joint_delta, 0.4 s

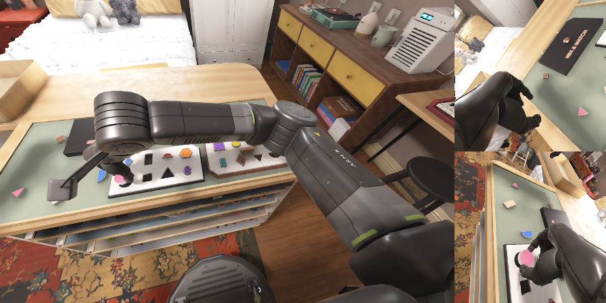R joints 88 1 -74 103 57 -80 42, 399 176 49, 0 0 -100, 56 83 0, 17, tips 15 25 124, 14 69 126, 6 45 63, -10 42 56, -22 42 51. L joints 116 85 -85 94 102 -76 -15, 470 469 145, 0 0 -100, -91 42 0, 19, tips 15 -23 124, 15 -71 126, 7 -43 74, -10 -40 66, -21 -39 59. Torso joints 183. Base. Camera 153 -14 417, 58 -16 -80, -22 -98 4

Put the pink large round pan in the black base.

R492504498498501509491485t501509498i501490498m500500500r500500500l500500500 L500500500500500500500501t500500500i500501500m500499499r500500499l500500500 B500500500
